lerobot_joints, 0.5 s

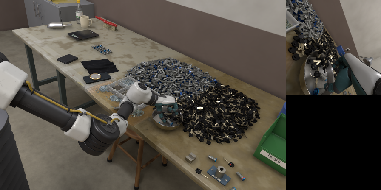R joints 2 56 77 -6 -62 66, 383 -738 64, -15 -47 -87, 52 -78 34, 39, tips 18 6 125, 15 76 126, 6 44 74, -10 40 66, -21 39 59. Torso joints 240. Camera -418 -544 715, 82 -5 -56, 1 -99 10
{"j1.pos": 1.5, "j2.pos": 55.8, "j3.pos": 76.6, "j4.pos": -6.2, "j5.pos": -62.4, "j6.pos": 65.7, "grip.pos": 40, "thumb_x.pos": 18.2, "thumb_y.pos": 6.0, "thumb_z.pos": 124.6, "index_x.pos": 14.8, "index_y.pos": 76.0, "index_z.pos": 125.7, "middle_x.pos": 6.3, "middle_y.pos": 43.6, "middle_z.pos": 73.9, "ring_x.pos": -9.7, "ring_y.pos": 40.3, "ring_z.pos": 65.7, "little_x.pos": -21.2, "little_y.pos": 39.2, "little_z.pos": 59.4, "t1.pos": 240.5}

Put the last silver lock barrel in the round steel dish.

{"j1.pos": -16.4, "j2.pos": 79.2, "j3.pos": 88.6, "j4.pos": 12.5, "j5.pos": -66.5, "j6.pos": 80.8, "grip.pos": 29, "thumb_x.pos": 14.9, "thumb_y.pos": 17.4, "thumb_z.pos": 124.7, "index_x.pos": 14.7, "index_y.pos": 76.2, "index_z.pos": 125.9, "middle_x.pos": 6.3, "middle_y.pos": 43.6, "middle_z.pos": 73.8, "ring_x.pos": -9.8, "ring_y.pos": 40.3, "ring_z.pos": 65.7, "little_x.pos": -20.9, "little_y.pos": 39.2, "little_z.pos": 59.5, "t1.pos": 241.1}
